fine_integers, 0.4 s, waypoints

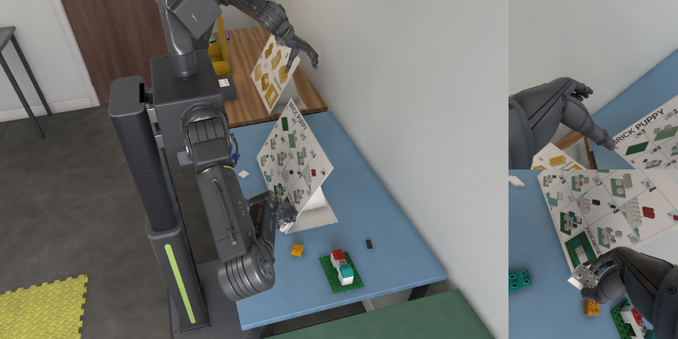R 260 -163 89, -1 1 -100, 81 58 -1, 26, tips 13 20 104, 19 58 105, 5 58 105, -8 34 50, -18 33 45. L 435 188 431, 0 0 -100, -100 0 0, 81, tips 13 10 103, 18 -89 104, 3 -90 105, -11 -90 102, -24 -88 86. Base. Camera 41 -920 1020, 14 74 -66, 97 -23 -6
26039,-16302,8869,-14242,-27823,-9,2583,1295,2004,10418,1907,5845,10511,509,5849,10456,-825,3388,4968,-1768,3253,4473,43529,18773,43100,22197,-22199,-20,8060,1264,1037,10329,1773,-8906,10425,334,-8956,10524,-1055,-9010,10211,-2365,-8793,8571,0,0,0

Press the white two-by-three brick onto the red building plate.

36804,-26808,10415,-20901,-23452,-21,1128,1579,4754,9347,1775,4373,10094,444,4510,9964,-828,3492,4794,-1768,3354,4396,43510,18767,43110,22203,-22197,-20,8060,1264,1037,10329,1773,-8906,10425,334,-8956,10524,-1055,-9010,10211,-2365,-8793,8571,-10,7,-1
